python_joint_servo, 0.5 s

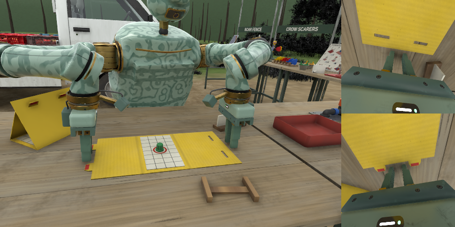R joints 118 72 -93 112 -127 117 -75, 507 -374 14, -2 -4 -100, 97 -24 -1, 22. L joints 122 3 -102 68 -110 104 -79, 615 -3 15, 1 5 -100, -95 33 1, 22. Torso joints 121. Base. Camera 984 -427 294, -80 48 -36, 49 87 5
right.servo_j([2.052, 1.249, -1.620, 1.953, -2.215, 2.039, -1.305])
right.gripper.move(0.022)
left.servo_j([2.127, 0.049, -1.787, 1.180, -1.913, 1.810, -1.371])
left.gripper.move(0.022)
torso.move(0.121)
base.move(0.000, 0.000, 0.000)

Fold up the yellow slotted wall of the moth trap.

right.servo_j([2.042, 1.218, -1.627, 1.951, -2.229, 2.037, -1.292])
left.servo_j([2.121, 0.018, -1.797, 1.157, -1.916, 1.809, -1.382])
